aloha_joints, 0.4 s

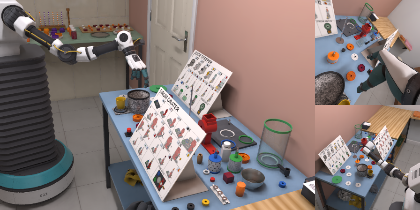R joints 48 44 57 1 -86 52, 483 -690 217, 0 1 -100, 18 -98 -1, 96, tips 15 -12 123, 23 103 125, 6 106 126, -10 41 66, -21 39 60. Torso joints 332. Base. Camera -221 -1973 822, 48 75 -45, 85 -52 4
[0.840, 0.761, 0.990, 0.015, -1.509, 0.907, 1.00, 0.015, -0.012, 0.123, 0.023, 0.103, 0.125, 0.006, 0.106, 0.126, -0.010, 0.041, 0.066, -0.021, 0.039, 0.060, 0.332, 0.000, 0.000, 0.000]

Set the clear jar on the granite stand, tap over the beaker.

[1.046, 0.761, 0.765, -0.035, -1.393, 0.736, 1.00, 0.015, -0.012, 0.123, 0.023, 0.105, 0.124, 0.006, 0.106, 0.126, -0.010, 0.041, 0.066, -0.021, 0.039, 0.060, 0.332, 0.000, 0.000, 0.000]
